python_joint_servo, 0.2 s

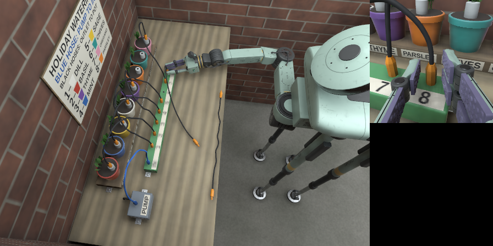R joints 97 87 -83 116 -98 19 8, 796 -215 70, 94 27 -20, 28 -96 1, 28. Torso joints 486. Base. Camera 601 621 1131, 6 -45 -89, -99 -13 0
arm.servo_j([1.700, 1.525, -1.451, 2.025, -1.702, 0.328, 0.135])
arm.gripper.move(0.028)
torso.move(0.486)
base.move(0.000, 0.000, 0.000)

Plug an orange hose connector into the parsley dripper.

arm.servo_j([1.702, 1.525, -1.451, 2.027, -1.700, 0.328, 0.134])
base.move(0.000, 0.000, 0.001)
